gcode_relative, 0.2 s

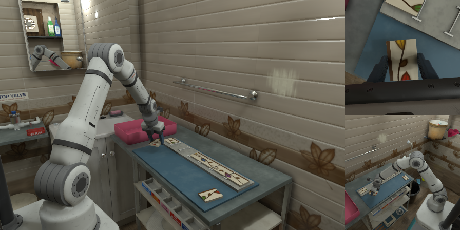R 619 259 78, 34 12 -93, 33 -94 -1, 55. Camera -126 -623 560, 67 69 -28, 71 -70 -1

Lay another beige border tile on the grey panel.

G91 G1 X7.0 Y-9.6 Z-0.5 A0.1 B0.0 C-8.5 S47.1
